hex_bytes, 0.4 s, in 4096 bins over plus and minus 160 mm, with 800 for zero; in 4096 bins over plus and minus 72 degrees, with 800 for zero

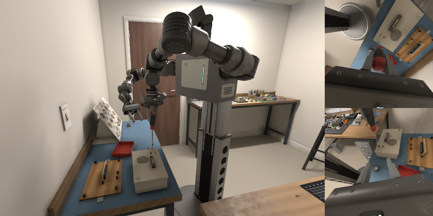R -161 318 870, 50 54 -67, -80 0 -60, 44. L -55 260 731, -1 100 -1, -84 -1 -54, 29. Base. Camera 518, 0 27 96, 100 0 0

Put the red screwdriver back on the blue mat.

80080080080080080098C6528528B569C6EAB96FFF800800800
